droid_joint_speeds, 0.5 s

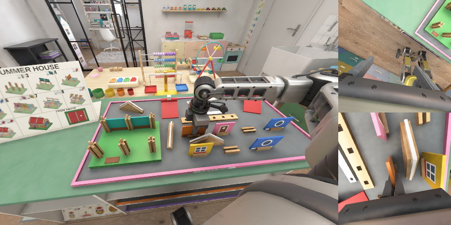R joints 80 68 -90 123 -98 84 -16, 357 -269 49, 0 0 -100, -95 32 0, 5. L joints 20 115 17 125 -47 104 -140, 243 323 318, 0 0 -100, 0 -100 0, 110. Torso joints 360. Base. Head -25 42. Camera 116 -35 439, 67 -32 -67, -42 -91 0

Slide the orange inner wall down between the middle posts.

[0.12, 0.02, 0.11, 0.03, 0.15, 0.16, 0.00, 1.00, 0.00, 0.00, 0.00, 0.00, 0.00, 0.00, 0.00, 0.00, 0.000, 0.000, 0.000, 0.000, 0.00, 0.00]
